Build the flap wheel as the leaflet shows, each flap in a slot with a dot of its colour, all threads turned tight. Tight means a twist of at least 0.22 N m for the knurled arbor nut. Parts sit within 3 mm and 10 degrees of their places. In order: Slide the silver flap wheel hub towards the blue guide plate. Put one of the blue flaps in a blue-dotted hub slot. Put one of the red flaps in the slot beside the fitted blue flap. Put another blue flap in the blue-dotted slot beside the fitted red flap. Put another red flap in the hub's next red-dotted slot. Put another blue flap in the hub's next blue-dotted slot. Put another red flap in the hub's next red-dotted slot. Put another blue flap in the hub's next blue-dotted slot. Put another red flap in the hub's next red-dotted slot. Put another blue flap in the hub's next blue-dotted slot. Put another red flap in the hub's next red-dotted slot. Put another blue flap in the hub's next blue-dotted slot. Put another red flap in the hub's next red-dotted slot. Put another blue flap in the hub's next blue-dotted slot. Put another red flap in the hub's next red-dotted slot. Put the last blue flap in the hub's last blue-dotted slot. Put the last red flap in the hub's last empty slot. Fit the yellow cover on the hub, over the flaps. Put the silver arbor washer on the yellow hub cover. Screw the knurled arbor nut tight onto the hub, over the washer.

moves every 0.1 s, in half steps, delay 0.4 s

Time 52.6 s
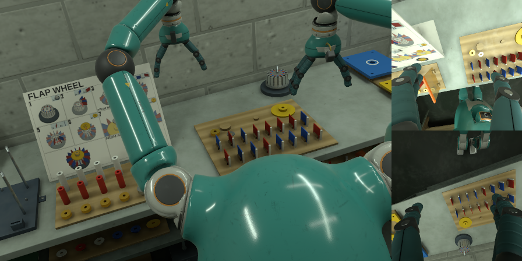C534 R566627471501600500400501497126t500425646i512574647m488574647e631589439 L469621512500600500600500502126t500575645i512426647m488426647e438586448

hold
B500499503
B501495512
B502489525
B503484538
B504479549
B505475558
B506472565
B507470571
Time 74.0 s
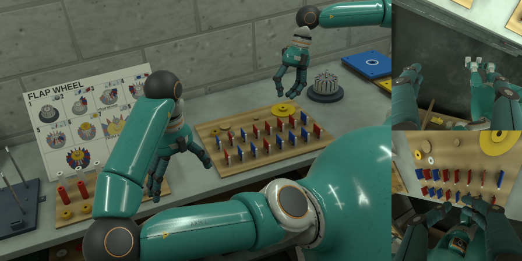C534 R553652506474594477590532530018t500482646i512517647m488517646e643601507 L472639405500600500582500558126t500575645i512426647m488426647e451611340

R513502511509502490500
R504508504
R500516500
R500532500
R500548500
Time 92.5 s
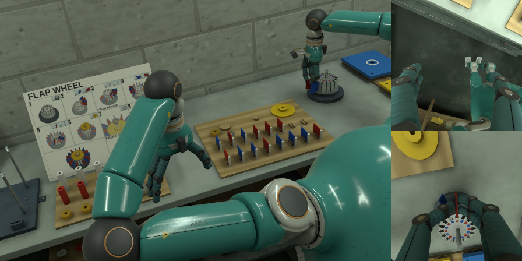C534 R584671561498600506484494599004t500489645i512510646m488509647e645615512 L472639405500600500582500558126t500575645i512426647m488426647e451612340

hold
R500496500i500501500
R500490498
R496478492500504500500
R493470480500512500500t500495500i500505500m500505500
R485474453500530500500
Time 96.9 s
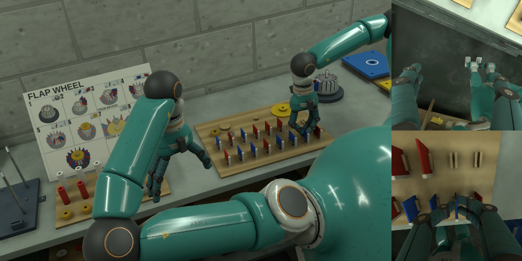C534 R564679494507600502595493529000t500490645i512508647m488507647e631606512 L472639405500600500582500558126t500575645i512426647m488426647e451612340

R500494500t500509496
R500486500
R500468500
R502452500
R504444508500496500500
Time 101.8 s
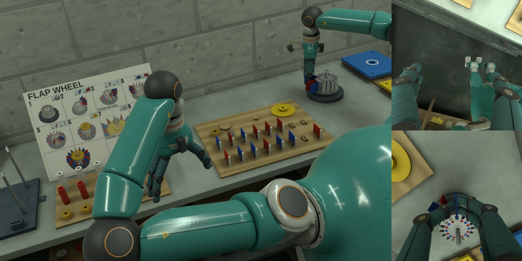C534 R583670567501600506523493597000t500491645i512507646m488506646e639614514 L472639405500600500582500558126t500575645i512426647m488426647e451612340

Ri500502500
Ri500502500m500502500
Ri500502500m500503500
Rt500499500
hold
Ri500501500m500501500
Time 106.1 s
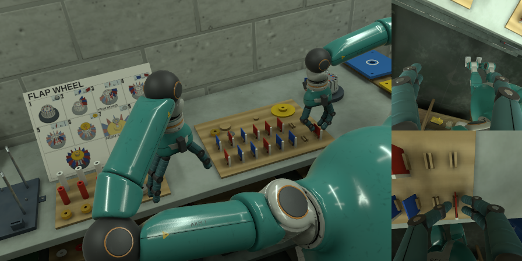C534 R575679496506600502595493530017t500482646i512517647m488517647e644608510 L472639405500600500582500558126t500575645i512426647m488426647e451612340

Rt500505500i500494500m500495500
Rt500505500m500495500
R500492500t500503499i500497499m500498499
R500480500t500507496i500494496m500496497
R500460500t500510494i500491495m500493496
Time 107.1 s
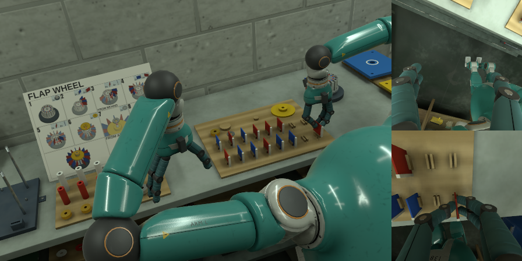C534 R575675496506600502595494529000t500492645i512506646m488508646e645607509 L472639405500600500582500558126t500575645i512426647m488426647e451612340

R521454625500470498500e504500498
R522474632502468498500
R522488634502466498500
R522498634502466498500
R522504634504468500500
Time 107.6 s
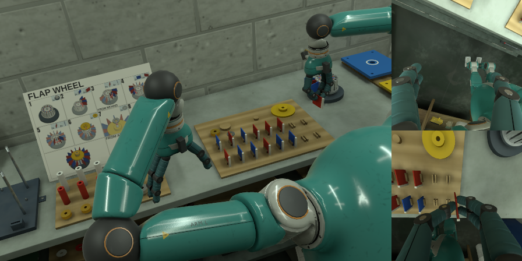C534 R577656512505600502591494542000t500492645i512506646m488507646e649606507 L472639405500600500582500558126t500575645i512426647m488426647e451612340

R522506632504468500500
R519512621502470498500e451506519
R516522605502474498500e449506519
R510534573504482498500
R506540540504490498500
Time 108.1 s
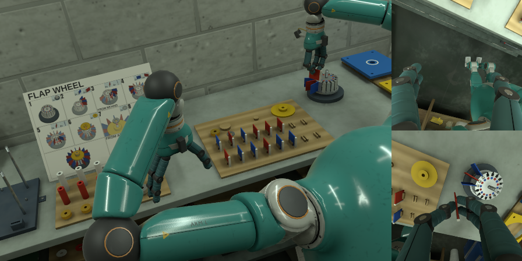C534 R583652548504600503574495567000t500492645i512506646m488507646e644608509 L472639405500600500582500558126t500575645i512426647m488426647e451612340

R503532518
R500518506502498500500
hold
hold
hold
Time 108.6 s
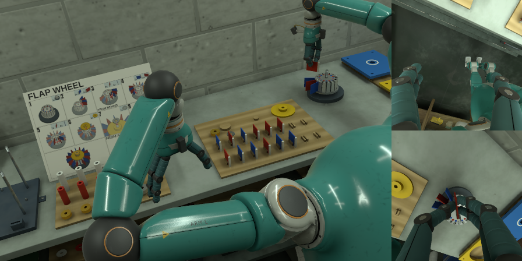C534 R586659571504600504559494580000t500492645i512506646m488507646e634611514 L472639405500600500582500558126t500575645i512426647m488426647e451611340

hold
R500502500
hold
R500500500
hold
hold
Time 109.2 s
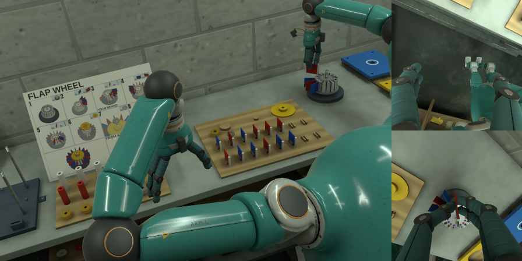C534 R586661572504600505558494581000t500492645i512506646m488507646e634612514 L472639405500600500582500558126t500575645i512426647m488426647e451611340

hold
R500502500502506498500
R500504500504510496500
R500504500504508496500
R500504500
R500506500
R500508500
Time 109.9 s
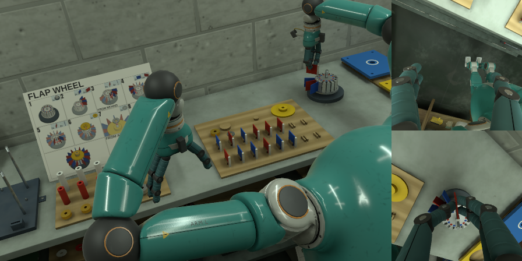C534 R586661572504600506560493580000t500492645i512506646m488507646e635612514 L472639405500600500582500558126t500575645i512426647m488426647e451611340

R500512500
R500514500
hold
R500504500
hold
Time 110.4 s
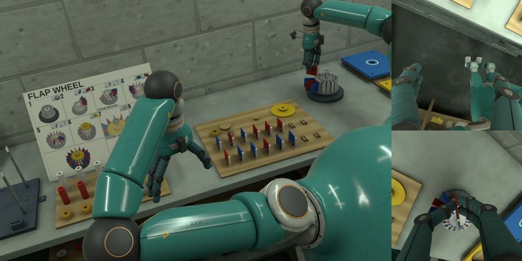C534 R586663572506600507562490578000t500492645i512506646m488507646e635612514 L472639405500600500582500558126t500575645i512426647m488426647e451611340

hold
hold
R500508500
R500518500
R502524500
R502522500
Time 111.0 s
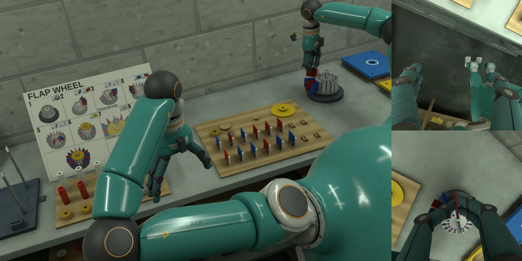C534 R586665572506600507562491578000t500492645i512506646m488507646e635613514 L472639405500600500582500558126t500575645i512426647m488426647e451611340

R500516500
R500512500t500507497i500494498m500494498
R500506500t500503499i500498499m500498499
Rt500499500i500501500m500501500
Rt500498500i500502500m500502500
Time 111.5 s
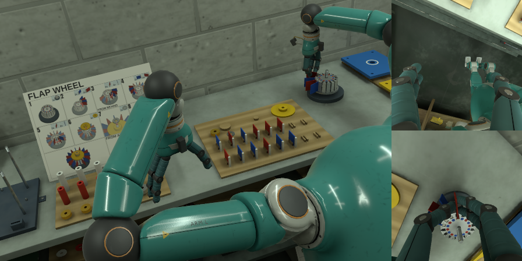C534 R586670572506600507562491578000t500492645i512506646m488507646e636614515 L472639405500600500582500558126t500575645i512426647m488426647e451611340

Rt500497500i500503500m500503500
hold
Ri500503500
Rm500501500
Rt500499500m500501500
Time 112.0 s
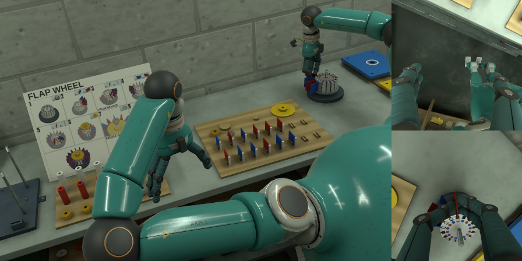C534 R586671572506600507562491578002t500490645i512508647m488509647e636615515 L472639405500600500582500558126t500575645i512426647m488426647e451611340

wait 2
R500496500
R500488498
R496476492500502500500
R491470479500506500500t500496500i500504500m500504500
R479474451500512502500t500495500i500505500m500505500
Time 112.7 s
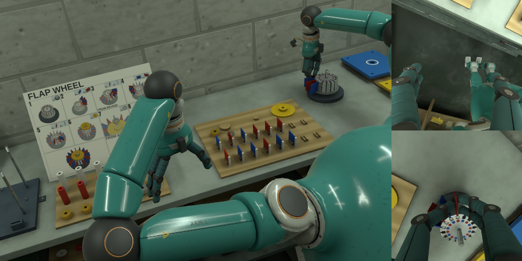C534 R586671572506600507562491578007t500487645i512512647m488512647e636615515 L472639405500600500582500558126t500575645i512426647m488426647e451611340

R465482420498516502500
R456492395498520500500e519482487
R451498383498524500500e511480489
R449500377498526502500i500501500
R447500377498526502500
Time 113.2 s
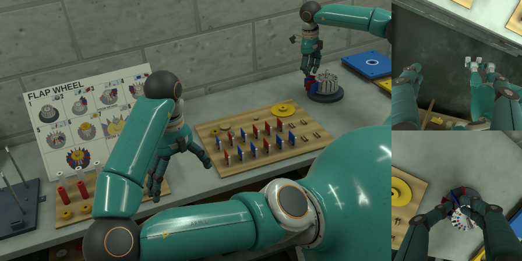C534 R583665564506600507567491574015t500483645i512515647m488515647e638613514 L472639405500600500582500558126t500575645i512426647m488426647e451611340

R447500377498526502500
R447500377498526502500e472480500
R447500375496526502500e460474500
R447502375496526502500e450474501
R449512381498526502500e442480503
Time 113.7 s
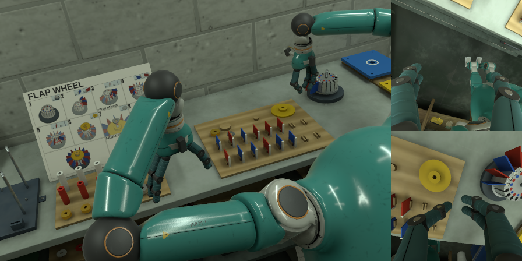C534 R570664532507600506582491557017t500482645i512517647m488517647e640608511 L472639405500600500582500558126t500575645i512426647m488426647e451612340

R454522393498522502500e440484503
R466532422498516502500e448494503
R479536451498512502500e464502504
R489530477e480504503
R496518492
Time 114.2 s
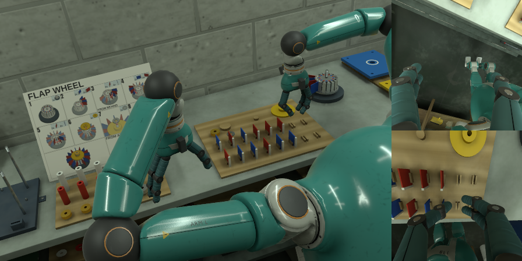C534 R557666499507600504593492536018t500482645i512517647m488517647e628602511 L472639405500600500582500558126t500575645i512426647m488426647e451612340

hold
R500502500
hold
hold
hold
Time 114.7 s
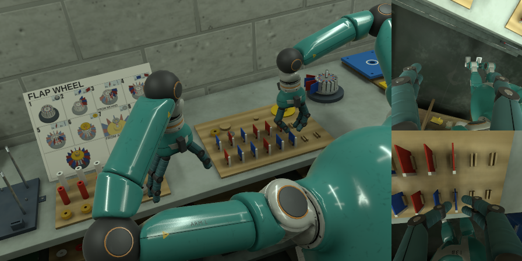C534 R554673490507600502595493529018t500482645i512517647m488517647e620602512 L472639405500600500582500558126t500575645i512426647m488426647e451612340

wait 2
R500512502
R500524504
R500526504
R502522502
R500516500
R500510500t500504500i500495500m500496500
Rt500505500m500495500
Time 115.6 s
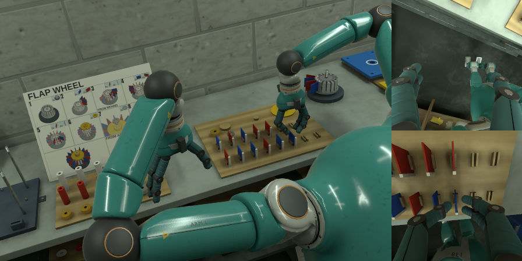C534 R553675490507600502595493529018t500482645i512517647m488517647e619603513 L472639405500600500582500558126t500575645i512426647m488426647e451612340

Rt500505500i500494500m500495500
Rt500505500i500494500m500495500
Rt500505500i500494500m500495500
Rt500505500i500494500m500495500
Rt500505500i500495500m500495500
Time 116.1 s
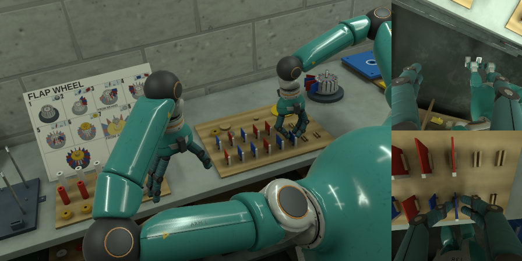C534 R554679490507600502595493529012t500485645i512514647m488514647e619605513 L472639405500600500582500558126t500575645i512426647m488426647e451612340

R500492500t500502499i500498499m500498499
R500480500t500506497i500495497m500496498
R500460500t500510494i500492495m500493496
R502442504i500492496
R509432521t500510495i500491496m500492496
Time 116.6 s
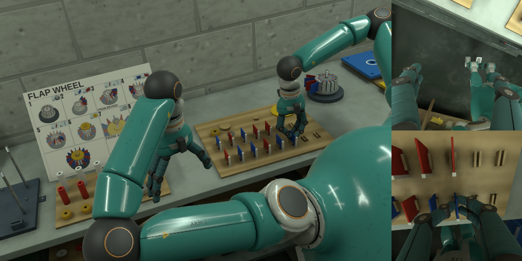C534 R554679490507600502595493529000t500491646i512508648m488508647e619605513 L472639405500600500582500558126t500575645i512426647m488426647e451612340

R520430543500498500500m500492497e537484488
R536430576500494498500e553492489
R548436605500490498500i500492497e559502491
R555456619500490500500e558512493
R557476623502490500500
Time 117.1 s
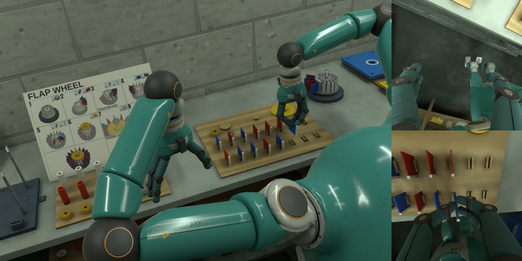C534 R554667492506600502595493529000t500492645i512507646m488507646e622601512 L472639405500600500582500558126t500575645i512426647m488426647e451612340

R557490625502490498500
R555498625502488498500
R557502625502488498500
R557502625502490498500e502512504
R557502625502490498500e490506505
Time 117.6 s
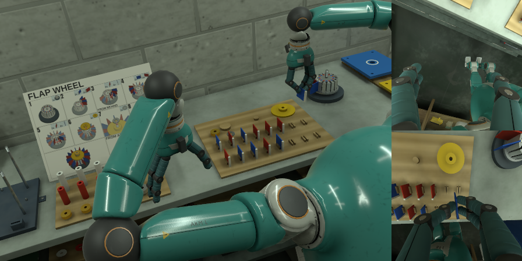C534 R566653519506600502593494537000t500492645i512507646m488507646e637603510 L472639405500600500582500558126t500575645i512426647m488426647e451612340

R555504623502488498500
R549512615502490500500
R544522601504492500500
R530532570504494498500
R514538541502496498500
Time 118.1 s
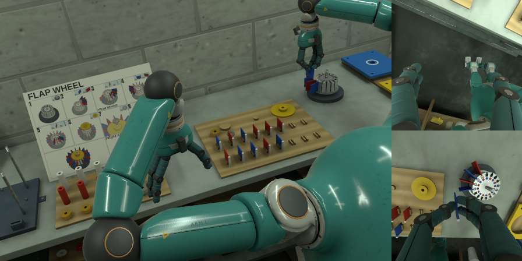C534 R581652553506600502589494546000t500492645i512507646m488507646e639607511 L472639405500600500582500558126t500575645i512426647m488426647e451612340

R503530518
R500518506
R498508500
R500502500502500500500
R500500500
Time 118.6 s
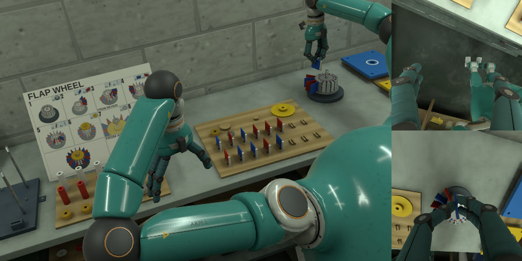C534 R591659576506600503585494552000t500492645i512507646m488507646e632612515 L472639405500600500582500558126t500575645i512426647m488426647e451612340

hold
hold
hold
hold
R496502500500502494500
